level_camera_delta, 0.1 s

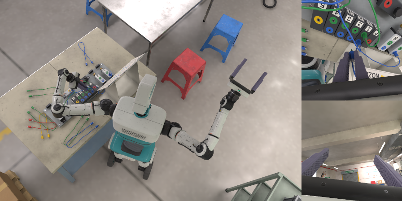R 702 1134 782, 47 -63 62, 87 23 -43, 128. L -330 1838 966, 51 86 -1, 6 -3 100, 14. Base. Camera 1995, 9 90 43, 99 -10 0

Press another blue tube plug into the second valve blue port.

R500500500 L505531500497486488487 B500500500
